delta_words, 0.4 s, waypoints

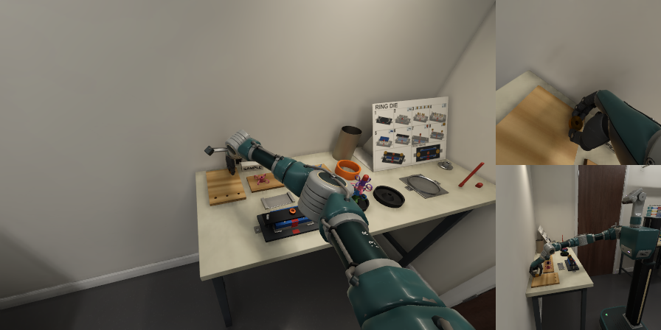R -71 523 631, -1 100 -1, -24 0 97, 22, tips 15 27 124, 24 64 125, 6 65 125, -10 40 63, -21 39 57. Base. Head -11 38. Camera 553, 0 62 79, 100 0 0

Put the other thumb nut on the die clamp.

R right 4 up 11 near 8 ccw 5 close 15t502519495i499491497m500491497r500500496l500500497 B500500500 E501500
